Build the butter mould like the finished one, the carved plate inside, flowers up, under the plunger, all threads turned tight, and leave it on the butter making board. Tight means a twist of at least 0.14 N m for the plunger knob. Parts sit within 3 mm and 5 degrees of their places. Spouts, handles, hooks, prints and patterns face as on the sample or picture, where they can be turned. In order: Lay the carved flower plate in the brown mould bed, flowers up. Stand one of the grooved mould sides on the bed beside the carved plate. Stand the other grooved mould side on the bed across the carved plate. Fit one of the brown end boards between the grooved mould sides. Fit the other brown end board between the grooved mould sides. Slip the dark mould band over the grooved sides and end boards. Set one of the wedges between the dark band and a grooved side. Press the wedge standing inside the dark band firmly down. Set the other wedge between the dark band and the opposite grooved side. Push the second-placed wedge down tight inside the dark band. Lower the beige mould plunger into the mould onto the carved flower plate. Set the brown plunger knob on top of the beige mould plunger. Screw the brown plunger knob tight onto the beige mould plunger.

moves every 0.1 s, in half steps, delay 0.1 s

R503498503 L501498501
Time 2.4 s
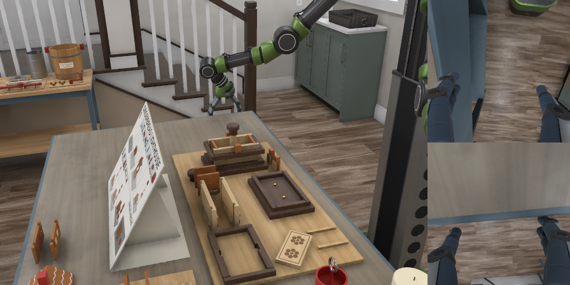C527 R511680685500600500403500477126t500425646i512574647m488574647e576596675 L639660427500600500597500523126t500575645i512426647m488426647e648601506

L492498503500504500500
L475498504497510500500
L450496511497524500500
R501500501 L423496519500536500500
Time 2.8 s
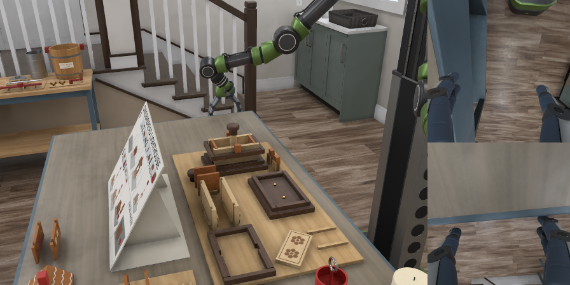C527 R512680685500600500403500477126t500425646i512574647m488574647e576596675 L637660427500600500598500520126t500575645i512426647m488426647e647601506

L397494528501554501500
L377494532501570501500
L369492532500584500500
L366494532500594500500
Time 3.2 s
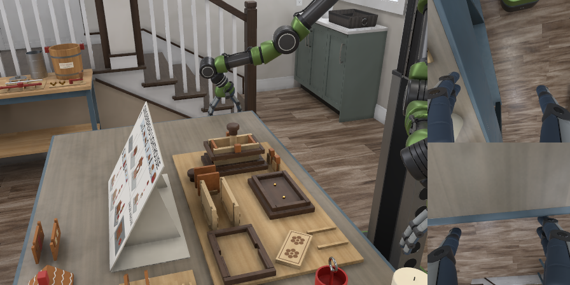C527 R511680685500600500403500477126t500425646i512574647m488574647e576596674 L620660431500600500599500490126t500575645i512426647m488426647e642603510

L367494531500600500500
L373494530500602500500
L374494529499602501500
L377494529499602501500
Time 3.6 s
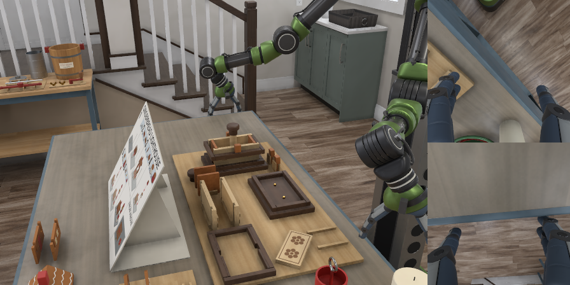C527 R511680685500600500403500477126t500425646i512574647m488574647e576596674 L599659435500600501580500440126t500575645i512426647m488426647e635604516

L377494529500602503500
L377494529500602503500
L373494528499602501500
L368494529499602501500
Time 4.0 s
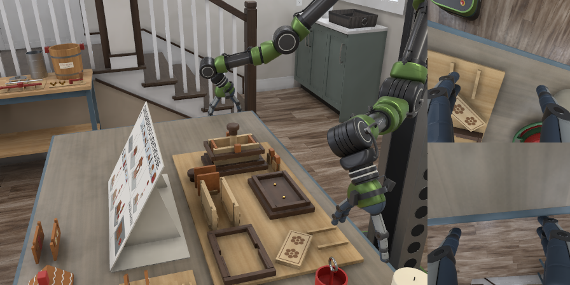C527 R511680685500600500403500477126t500425646i512574647m488574647e576596674 L579659440500600501535501406126t500575645i512426647m488426647e631605521

L366494529499598501500
L368494529500590503500
L378496527500578503500
L389500524500562503500
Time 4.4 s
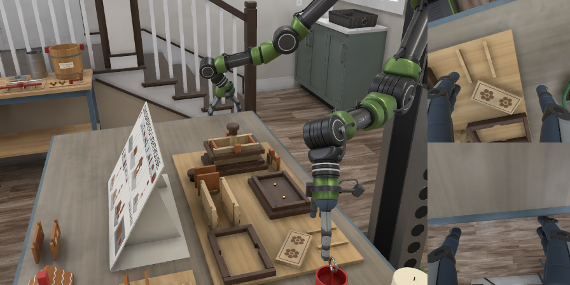C527 R511680685500600500403500477126t500425646i512574647m488574647e576596674 L558658444501600501483501401126t500575645i512426647m488426647e624602521

L412508520499546501500
L438516514499532501500
L464518510
L483512506501510501500
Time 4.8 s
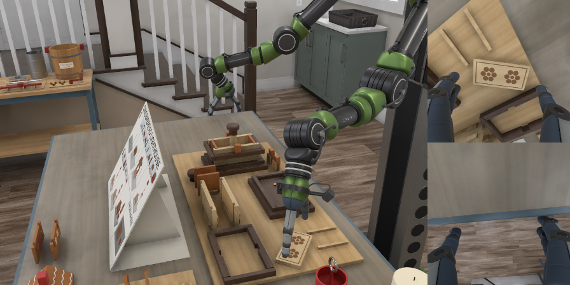C527 R511680685500600500403500477126t500425646i512574647m488574647e576596674 L544660447501600500458501409126t500575645i512426647m488426647e617597519

hold
hold
hold
hold
hold
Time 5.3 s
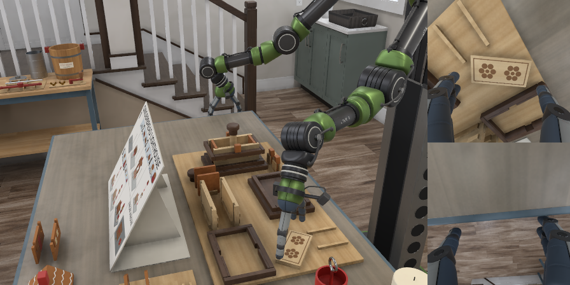C527 R511680685500600500403500477126t500425646i512574647m488574647e576596674 L542661447501600501456501410126t500575645i512426647m488426647e616595519

hold
L504496501
hold
L506496503
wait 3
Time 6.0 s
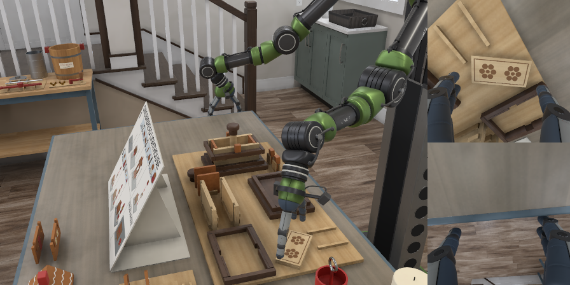C527 R511680685500600500403500477126t500425646i512574647m488574647e576596674 L543661447500600501456501410126t500575645i512426647m488426647e616596519

L501506501
L501516501
L503526500
L504530501
L504530501
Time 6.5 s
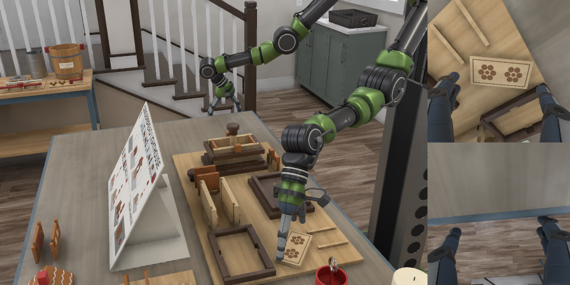C527 R511680685500600500403500477126t500425646i512574647m488574647e576596674 L543663447501600501456501410126t500575645i512426647m488426647e616595519

L504528501
L504520501
hold
hold
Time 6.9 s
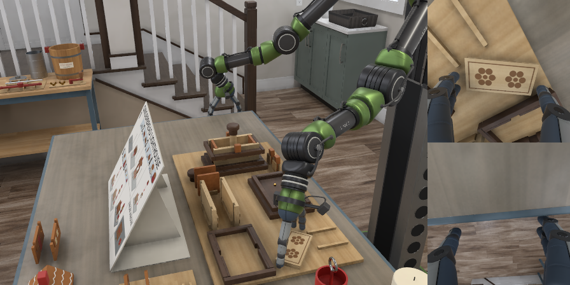C527 R511680685500600500403500477126t500425646i512574647m488574647e576596674 L543668447501600501456501410126t500575645i512426647m488426647e615594518

L501498501
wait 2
Lt500496500i500504500m500504500
L503500503t500495500i500505500m500505500
Lt500495500i500505500m500505500
L504502501t500495500i500504500m500504500
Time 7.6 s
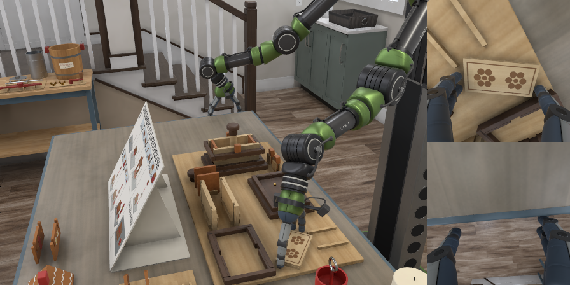C527 R511680685500600500403500477126t500425646i512574647m488574647e576596675 L543669447501600501456501410123t500571646i512431647m488431647e615594518

Lt500495500i500505500m500505500
Lt500495500i500504500m500504500
L503486503t500499500i500501500m500501500
L502470504499498501500t500486503i500510502m500510502
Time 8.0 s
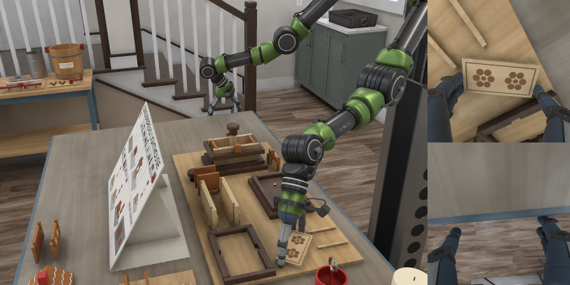C527 R511680685500600500403500477126t500425646i512574647m488574647e576596674 L543669447501600501456501410116t500567645i512434646m488434646e615594518

L501448517499492501500t500472504i500521504m500521504
L502432537499484501500t500462502i500529503m500529503
L501432571500474500500i500529503m500529503
L501444603500464500500t500463500i500531502m500531502
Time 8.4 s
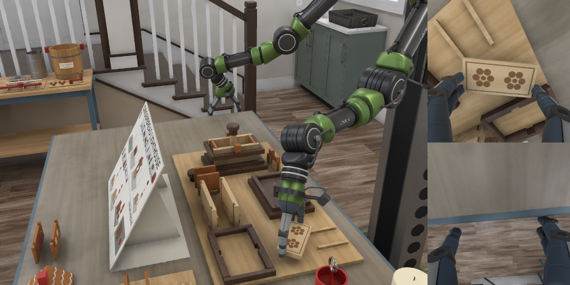C527 R511680685500600500403500477126t500425646i512574647m488574647e576596675 L543662450500600500460500408112t500564646i512435647m488435647e616597520

L502462623500456500500
L501478630500452500500
L501490630501450499500
L501498630501450499500
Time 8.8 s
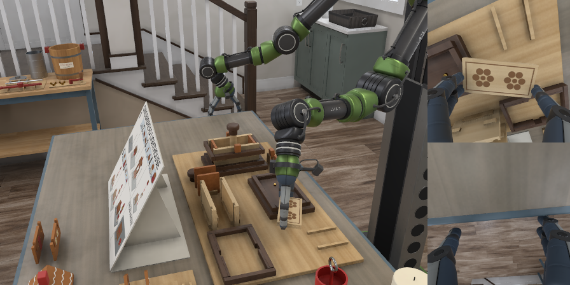C527 R511680685500600500403500477126t500425646i512574647m488574647e576596674 L543656469499600500482500402112t500564645i512435647m488435647e619604531

L500502632501450499500
L500506632500452500500
L501508625500458500500
L501510609500468500500
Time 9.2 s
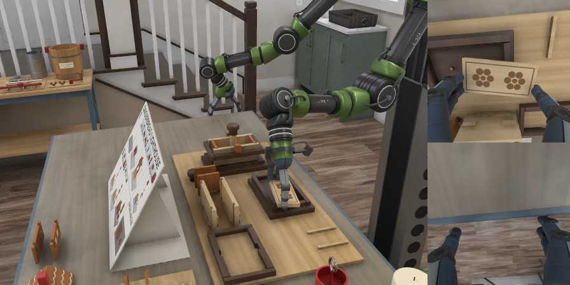C527 R511680685500600500403500477126t500425646i512574647m488574647e576596674 L542657489499600500509500400112t500564645i512435647m488435647e620608541

L503516583501478499500
L503522556501486499500
L502518531501492499500
hold
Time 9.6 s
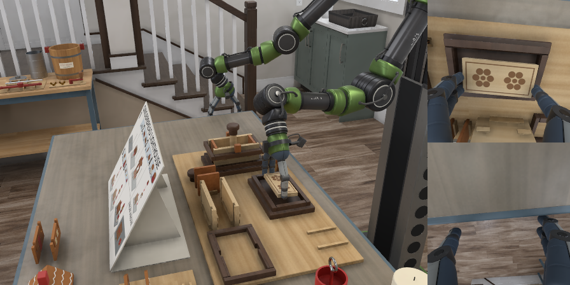C527 R511680685500600500403500477126t500425646i512574647m488574647e576596674 L542659502500600500522500402112t500564645i512435647m488435647e621609547

L502504504
hold
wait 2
L503498500501500499500
L501500499504500496500
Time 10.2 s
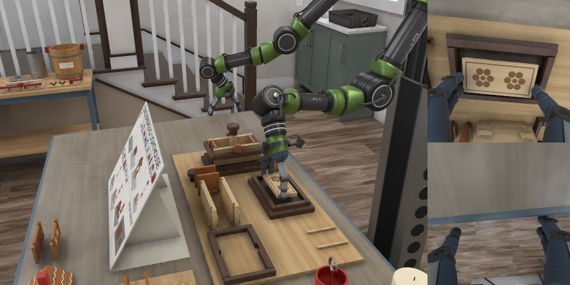C527 R511680685500600500403500477126t500425646i512574647m488574647e576596674 L542660504500600500523500403112t500564645i512435647m488435647e621609547

L501502496504500493500
L501502496507500490500
L500504497505500491500
L501506499
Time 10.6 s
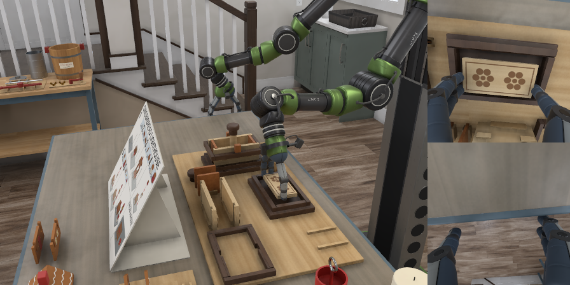C527 R511680685500600500403500477126t500425646i512574647m488574647e576596674 L542661503503600502523502403112t500564645i512435647m488435647e619608546

L501506499
L503508500
L503508500
L503510500
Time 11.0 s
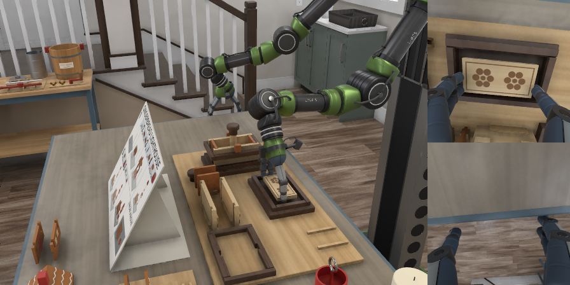C527 R511680685500600500403500477126t500425646i512574647m488574647e576596674 L542662503506600504523503403112t500564645i512435647m488435647e617607545

L503510500
L503510500
L503510500
L501508501
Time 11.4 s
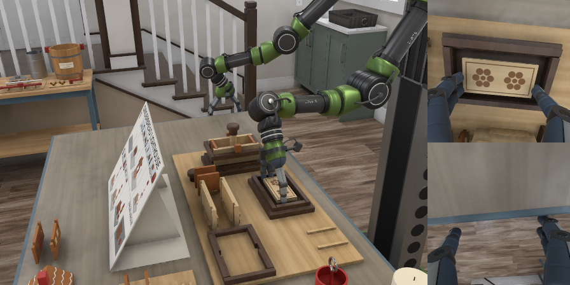C527 R511680685500600500403500477126t500425646i512574647m488574647e576596674 L542664503506600504523503403112t500564645i512435647m488435647e617607545

hold
hold
L503502500500500500500
hold
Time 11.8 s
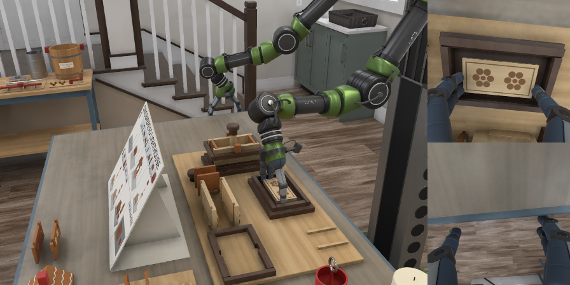C527 R511680685500600500403500477126t500425646i512574647m488574647e576596674 L542665503506600504523502403112t500564645i512435647m488435647e617607546

hold
Lt500472503i500523503m500523503
L503500500t500491502i500508502m500508502
Lt500501500i500499500m500499500
L503498500t500502500i500498500m500498500
Lt500502500i500497500m500497500
L503494500
L503486500
L503476500t500501500i500502500m500502500
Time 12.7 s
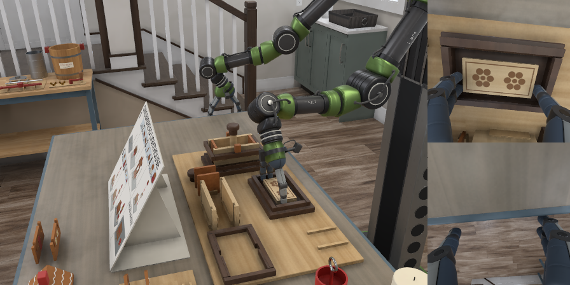C527 R511680685500600500403500477126t500425646i512574647m488574647e576596674 L542665503506600504523502403119t500567645i512431647m488431647e617607546

L503470500
L503468500t500502500m500501500
L503476500
Li500499500
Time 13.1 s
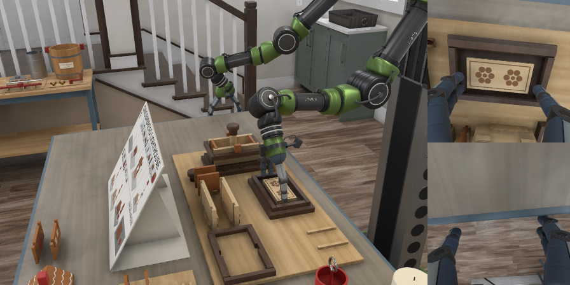C527 R511680685500600500403500477126t500425646i512574647m488574647e576596674 L542660503506600504523502403119t500569645i512433647m488433647e617607546

hold
hold
hold
L505492494500498500500t500495500i500504500m500504500
L511488485500494503500t500487500i500512500m500512500
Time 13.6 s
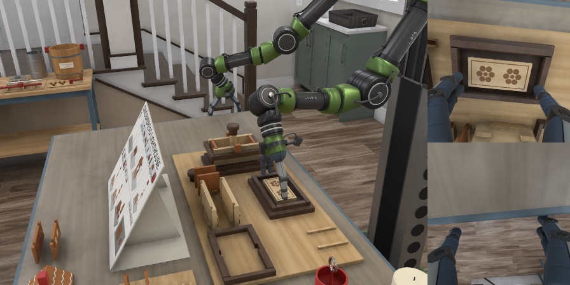C527 R511680685500600500403500477126t500425646i512574647m488574647e576596674 L542659503506600504523502403120t500569645i512432647m488433647e617607546

L518484471500488503500t500487500i500512500m500512500
L526484456500480506500t500488500i500511500m500511500
L535482437498470509500t500488500i500511500m500511500
L543484423498460511500t500487500i500512500m500512500
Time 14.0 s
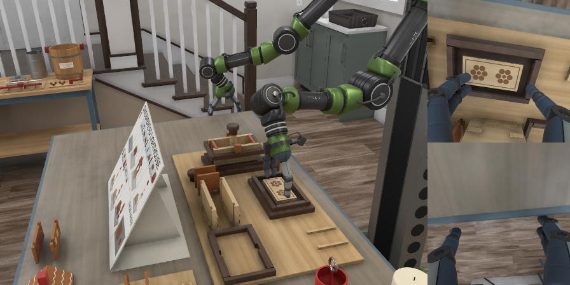C527 R511680685500600500403500477126t500425646i512574647m488574647e576596674 L544657498504600504530503405091t500554645i512446647m488446647e618607544

L548484414496452513500t500488500i500511500m500512500
L549484410495446514500t500488500i500512500m500512500
L551484408492440515500t500488500i500512500m500512500
L551486408491436516500t500488500i500512500m500512500
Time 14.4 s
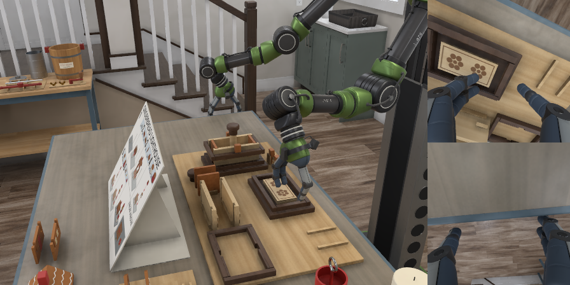C527 R511680685500600500403500477126t500425646i512574647m488574647e576596674 L551655485495600502554504416061t500539645i512460647m488461647e621607539

L549486410488432516500t500488500i500512500m500512500
L549486410488430516500t500489500i500512500m500512500
L548486411485428513500t500495500i500507500m500506500
L549488413484428512500t500496500i500506500m500506500
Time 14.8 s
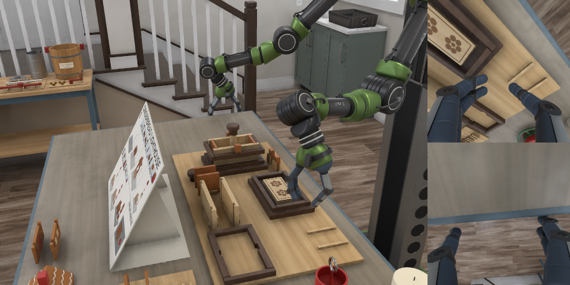C527 R511680685500600500403500477126t500425646i512574647m488574647e576596675 L558653470487599493580506441032t500524646i512474647m488475647e623607534

L548488411481428512500t500497499i500502499m500502499
L545486409481430512500t500491497i500506498m500507498
L541486407479434511500t500498499i500502499m500502499
L539486406479438511500t500495499i500505499m500505499
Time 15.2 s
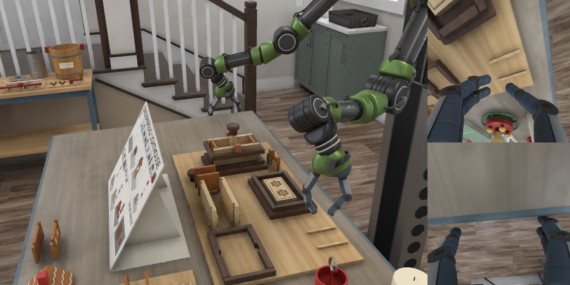C527 R511680685500600500403500477126t500425646i512574647m488574647e576596675 L565651455486597478597508475021t500518644i512480646m488481646e623605528

L538486405478442510500t500502501i500499501m500499501
L538486407479444508500t500497500i500502500m500502500
L539486409482446505500t500504502i500498501m500498501
L544486413485448502500m500498501
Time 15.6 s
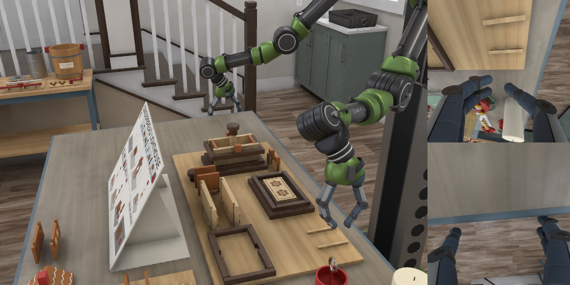C527 R511680685500600500403500477126t500425646i512574647m488574647e576596675 L571649440491593463599512506019t500517644i512481646m488482646e621600520

L544488424490454499500t500504501
L544490437493462496500
L537490456496470496500
L534492471498478496500
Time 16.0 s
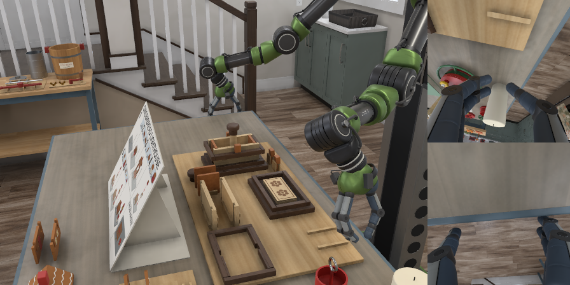C527 R511680685500600500403500477126t500425646i512574647m488574647e576596674 L577648427501590457595512529024t500521646i512480646m488480647e619592511

L523494486500486497500
hold
hold
hold
